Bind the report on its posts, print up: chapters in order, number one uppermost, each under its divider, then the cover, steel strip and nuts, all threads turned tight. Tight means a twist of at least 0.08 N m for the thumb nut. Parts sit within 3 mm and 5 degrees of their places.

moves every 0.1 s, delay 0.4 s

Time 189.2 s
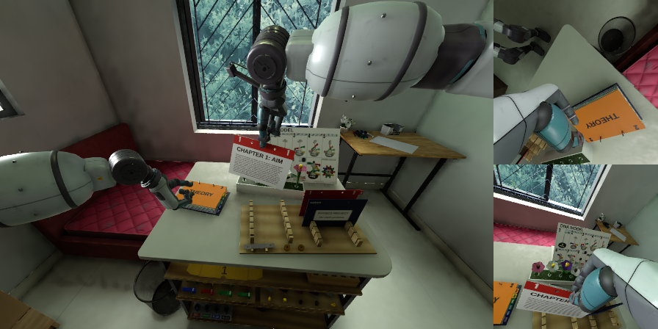C532 R514556373481598492560518578000t522548653i526566655m509556579e612503305 L444608377548536580482415549007t521461654i524422655m508446592e341548266 E500532

R488503508490517510500t503515495i501486495e490507507 L506493507514516484500
R487503509489519511500e490510508 L508492508516518484500
R486503510488521512500e491513508 L509490510518520484500
R486504510488521513500e492514508 L510489511519522484500
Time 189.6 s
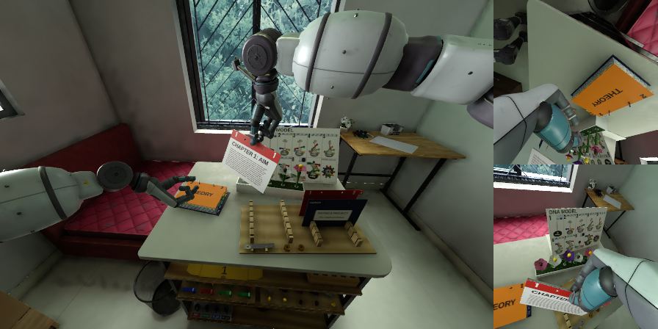C532 R508557377462591485574540554000t522548653i526566655m509556579e606508311 L448603379571504570468413538007t521461654i524422655m508446592e339556259 E500532

R486504510488521513500 L511489511519522484500
R487503509488520512500 L511489510517520485500
R488503507490518511500 L510490509515518487500
R491502504493513508500 L508493506511513490500
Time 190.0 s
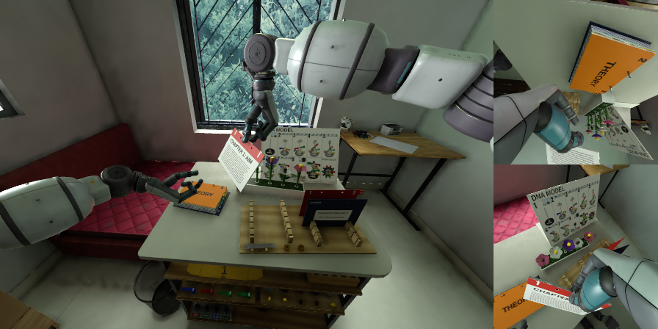C532 R501557381443581484577559523000t522548653i525566655m509556579e601512314 L452597382584473546457414529007t521461654i524422655m508446592e343570263 E500532

R495501502496508505500 L505496503507507494500
R497500500
R499499499499501501500 L501499499501501499500
hold
